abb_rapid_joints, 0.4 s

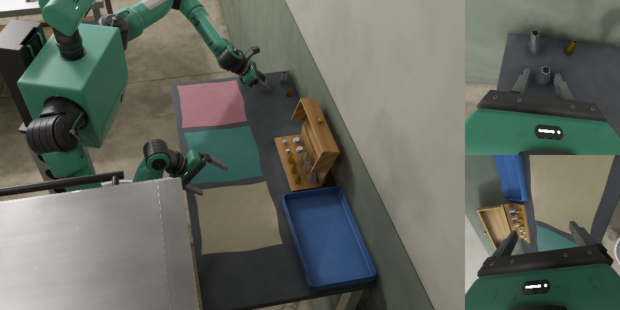R joints 21 14 -8 140 -156 109 -89, 528 -195 993, 68 24 -69, -60 -36 -71, 110. L joints 75 72 -96 117 26 -60 83, 628 421 880, 71 21 -67, 27 -96 -1, 51. Torso joints 609. Base. Camera 750 -1061 2126, -12 65 -75, 99 17 0
T_ROB_R: MoveAbsJ [21.0,14.1,-7.7,140.1,-155.6,108.8,-89.5], vmax, fine, tool0;
T_ROB_R: g_MoveTo 110.0;
T_ROB_L: MoveAbsJ [75.1,71.7,-95.8,116.7,25.6,-59.7,83.4], vmax, fine, tool0;
T_ROB_L: g_MoveTo 50.9;
Set_torso [608.6];
Set_base [0.0,0.0,0.0];

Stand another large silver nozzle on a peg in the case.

T_ROB_L: MoveAbsJ [74.9,71.4,-95.8,116.4,25.4,-59.6,83.6], vmax, fine, tool0;
Set_base [0.0,0.2,0.0];
